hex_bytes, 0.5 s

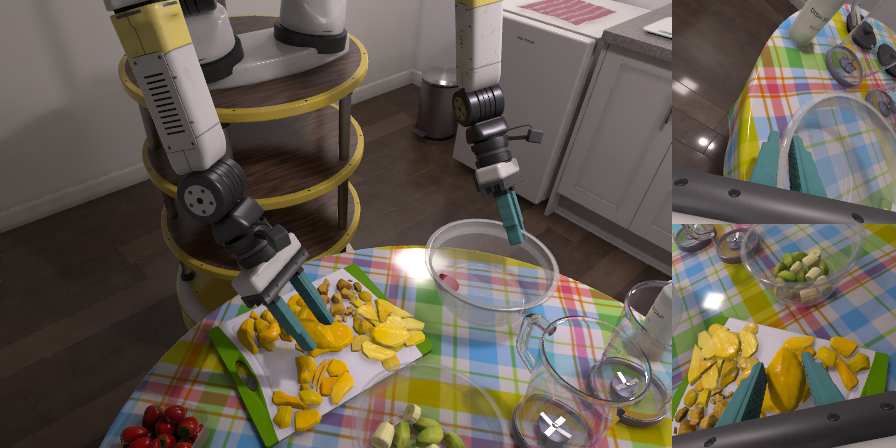R -26 614 481, 53 80 -28, -47 0 -88, 43. L 349 627 714, 31 76 -58, -57 -34 -75, 14. Camera 703, 1 64 77, 100 -1 0

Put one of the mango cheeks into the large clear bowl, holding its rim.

B4D34C90D8118047DC9E07FF802800800800800E5B
